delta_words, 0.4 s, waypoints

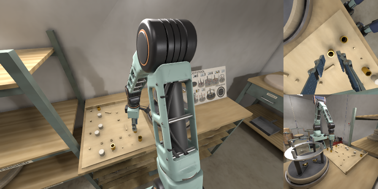R -44 599 446, 0 100 0, -7 0 -100, 42. Base. Camera 680, 0 61 79, 100 0 0

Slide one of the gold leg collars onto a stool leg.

R left 1 down 37 tipaway 0 B500500500
